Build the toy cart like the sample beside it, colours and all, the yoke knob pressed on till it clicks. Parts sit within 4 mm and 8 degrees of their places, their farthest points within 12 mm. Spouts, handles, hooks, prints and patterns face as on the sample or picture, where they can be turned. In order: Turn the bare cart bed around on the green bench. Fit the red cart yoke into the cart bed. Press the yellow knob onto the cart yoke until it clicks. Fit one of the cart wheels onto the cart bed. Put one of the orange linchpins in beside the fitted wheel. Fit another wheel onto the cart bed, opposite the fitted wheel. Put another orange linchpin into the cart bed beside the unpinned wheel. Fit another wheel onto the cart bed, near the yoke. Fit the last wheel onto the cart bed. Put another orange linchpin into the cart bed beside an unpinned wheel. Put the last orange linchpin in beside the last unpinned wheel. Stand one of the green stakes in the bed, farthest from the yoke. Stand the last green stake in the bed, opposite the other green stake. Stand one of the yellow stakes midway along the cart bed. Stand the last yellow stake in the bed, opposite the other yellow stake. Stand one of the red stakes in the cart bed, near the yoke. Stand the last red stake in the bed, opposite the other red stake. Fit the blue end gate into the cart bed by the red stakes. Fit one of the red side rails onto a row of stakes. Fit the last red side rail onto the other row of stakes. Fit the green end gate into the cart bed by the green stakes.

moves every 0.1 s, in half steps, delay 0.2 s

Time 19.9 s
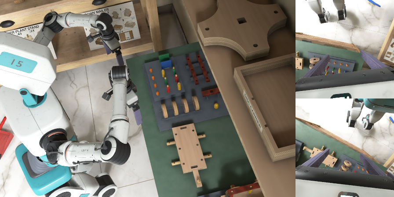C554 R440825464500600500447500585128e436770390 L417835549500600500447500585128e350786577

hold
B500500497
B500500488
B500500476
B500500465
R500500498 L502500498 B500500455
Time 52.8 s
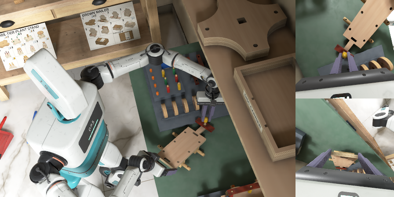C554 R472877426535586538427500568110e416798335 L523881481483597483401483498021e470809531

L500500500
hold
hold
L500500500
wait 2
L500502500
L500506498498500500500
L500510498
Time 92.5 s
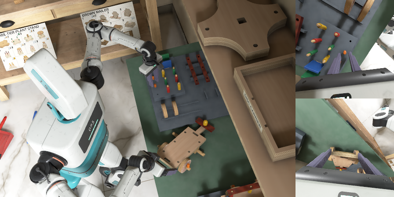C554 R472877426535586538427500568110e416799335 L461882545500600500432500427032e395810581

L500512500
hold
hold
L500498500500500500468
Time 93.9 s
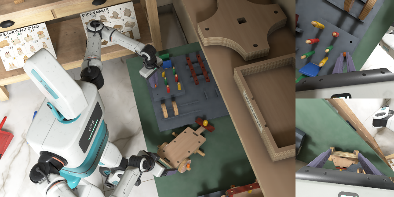C554 R472877426535586538427500568110e416799335 L461887545500600500432501427012e395809581

L498450490
L504450466498500502500
L505458442496500504500
L506470418494500506500
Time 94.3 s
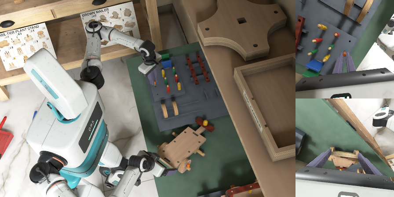C554 R472877426535586538427500568110e416799335 L460878544501600500432501427012e394811581

L507480404494500508500
L507488398494500508500
L507494396492500506500
L507498398492500504500
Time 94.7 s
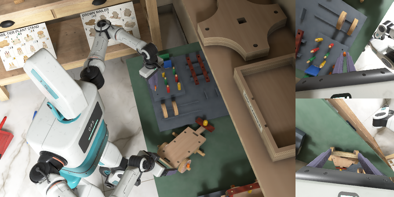C554 R472877426535586538427500568110e416799335 L462870527497600497432495427012e409809580

L509500398494500504500
L509500398494500504500
Re498500498 L509500398494500504500e589488448
L509500398494500504500
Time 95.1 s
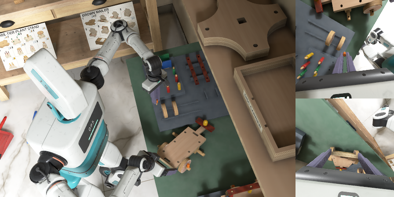C554 R472877426535586538427500568110e416799335 L464869504493599493432490427012e430808574

L509498398494500504500
L507500398492500506500
L507502398492498506500
L507504402494498504500
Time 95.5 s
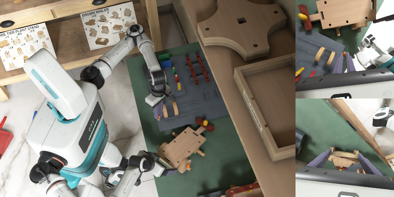C554 R472877426535586538427500568110e416799335 L466869482489599489433485428012e450806560

L504506410494500504500
L503510430e532498450
L502514454496500500500
L499516476498500500500
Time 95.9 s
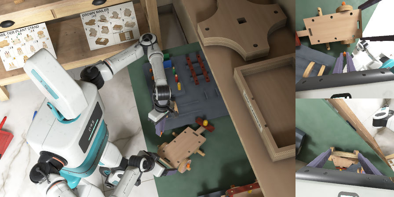C554 R472877426535586538427500568110e416799335 L467870460485598485434479428012e464806544

L498518492
L498514498
L498508500
hold
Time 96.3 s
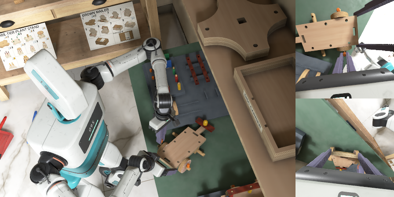C554 R472877426535586538427500568110e416799335 L467874453484597484434477428012e467807538

L500502500
hold
hold
hold
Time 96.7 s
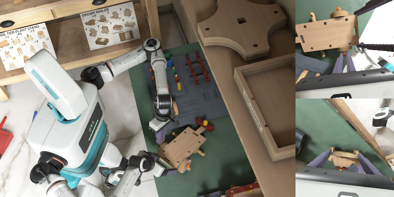C554 R472877426535586538427500568110e416799335 L467875453485597483434477428012e467807538

L498502500
L498506500498500500500
L498508498
L498510498
L498510498
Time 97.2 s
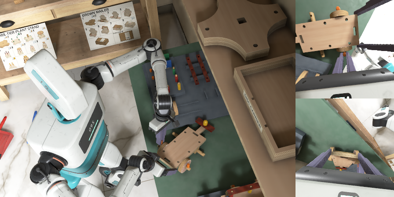C554 R472877426535586538427500568110e416799335 L466876453484597483434477428012e467808539

L498510498
L498512498
L498514498
L498514498
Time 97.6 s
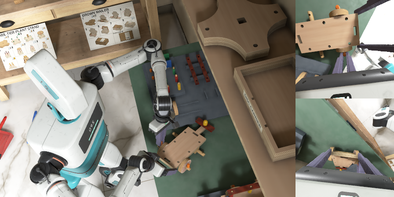C554 R472877426535586538427501568110e416799335 L466878452484597483434477429012e467809538

L498514498
L498514498
L498514498
L498514498
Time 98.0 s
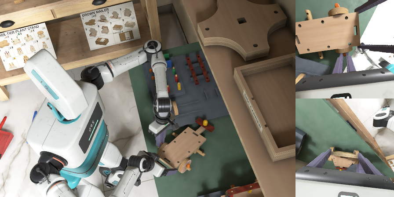C554 R472877426535586537426501568110e416799335 L466880452484597483434477429012e467810538

L498514498
L498510500
L498508500
L498508500500500502500
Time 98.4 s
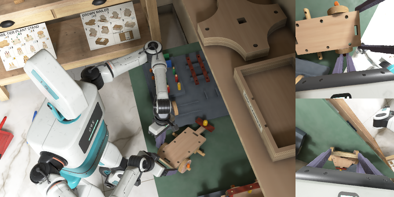C554 R472877425536586537426501568110e416799335 L465882451485597483434477429012e467811538

hold
hold
L498500502500500500512
L500496502
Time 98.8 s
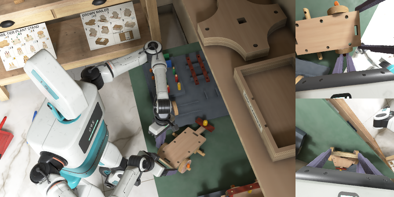C554 R472878425536586537426502568110e416799336 L465882451484597482434476429012e467811538

L500496502
L500496500
L502484502
L506470508500500500540
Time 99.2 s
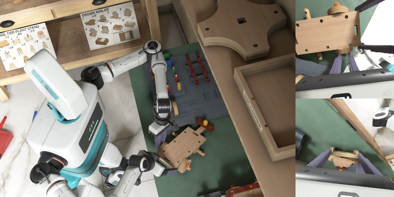C554 R472877426535586537427500568110e416799336 L465882452484597482434476429024e467811538

L509470518502496500540
L513474529502492500540
L514480535502490500528
L516486539504486498500
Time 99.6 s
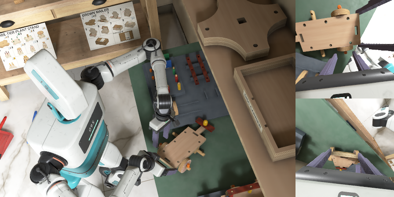C554 R472877426535586538427500568110e416799335 L467876454485597482436477427074e466809540

L520490547508474498500
R500498500 L525490557510464498500
L532488574512456497500e466482546
R500500500 L538486588514450497500
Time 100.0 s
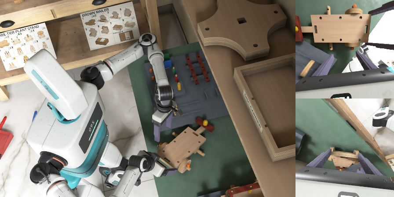C554 R472877426535586538427500568110e416799335 L471873464488598484448480417092e462807547

R498508498504500496500 L537486594514450497500
R496518496506500494500 L537488596514450497500
R496518494508500490500 L534490586512452497500
R494518496510500490500 L529492571512454497500
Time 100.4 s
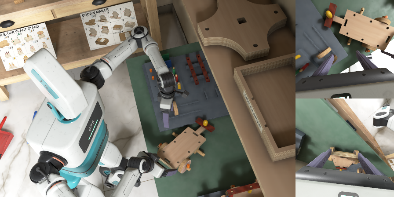C554 R472879425537584539427500568110e416800335 L479870484496599491483490402092e453805558

R496514496513500489500 L523496555510464496500
R494518496513500489500 L518500541508478498500
R496520496510500490500 L516504539506486500500
R496520498510500490500 L514508539504490500500
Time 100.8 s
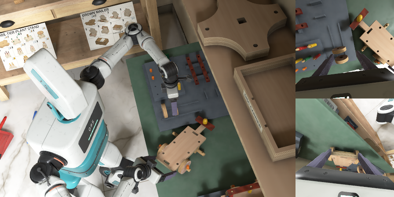C554 R471881425544576547427500568110e410806329 L485869499500600498513498401092e446805564

R496518498508500492500 L509514524
R498516498504500496500 L504516506500498498500
R498514500502500498500 L502512500
R498514500 L500508500
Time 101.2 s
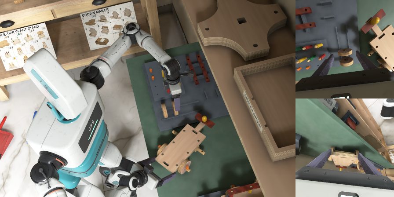C554 R470883424551567554427500568110e403815324 L487871505500600500520500402092e443806566

L500504500
hold
hold
hold
hold
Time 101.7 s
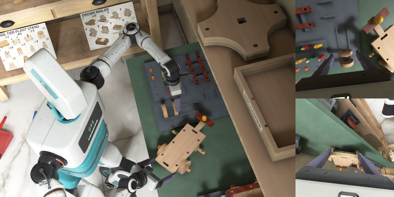C554 R470884424552565555427500568110e402818323 L488872505500600500520500402092e443806566

L502514498
L502528498502500502500
L502538500
L502542500
L500544500
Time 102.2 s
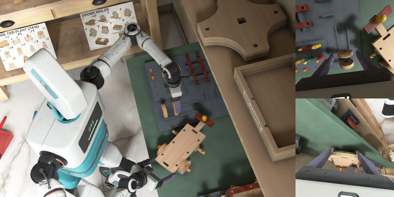C554 R470884424552565555427500568110e402818323 L488876505499600501520501402092e444807566

L500540500
L500530500
L502518500
L502508500
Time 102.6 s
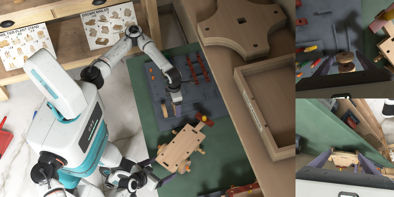C554 R470884424552565555427500568110e402818323 L488885505499600501520501402092e444809565

hold
hold
L500500500500500500471
hold
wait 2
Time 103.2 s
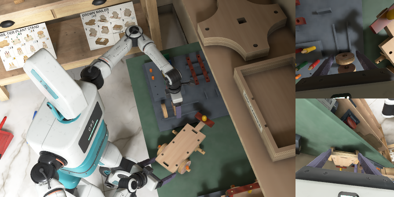C554 R470884424552565555427500568110e402818323 L488887505500600501520501402092e445810565

hold
hold
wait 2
L500484500
L502464498500502500500e500486502
